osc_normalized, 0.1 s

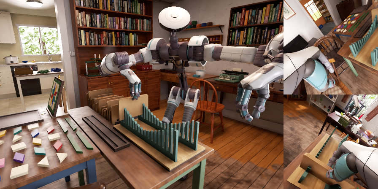R 649 -7 206, -2 -7 -100, 27 96 -7, 8, tips 21 46 155, 30 74 155, 5 74 155. L 805 616 280, 0 0 -100, -76 65 0, 17, tips 19 -40 153, 30 -78 155, 6 -78 155. Base. Camera 1430 637 487, -77 -58 -26, -59 80 -1

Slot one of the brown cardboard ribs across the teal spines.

[0.000, 0.000, -0.049, 0.000, 0.000, 0.000, 1.00, 0.000, 0.000, 0.000, 0.000, 0.000, 0.000, 0.000, 0.000, 0.000, 0.000, 0.000, 0.000, 0.000, 0.000, 0.000, 0.71, 0.000, 0.000, 0.000, 0.000, 0.000, 0.000, 0.000, 0.000, 0.000, 0.000, 0.000, 0.000]
